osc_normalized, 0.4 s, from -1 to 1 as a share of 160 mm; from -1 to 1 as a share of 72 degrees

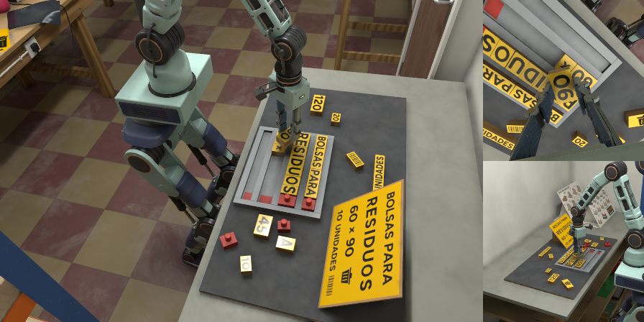R 411 -71 106, 1 0 -100, -81 58 0, 37. Base. Camera 558 -835 869, -24 61 -75, 96 28 -8

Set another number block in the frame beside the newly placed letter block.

[-0.136, -0.389, -0.120, -0.003, 0.000, 0.431, 0.60, 0.000, 0.000, 0.000]
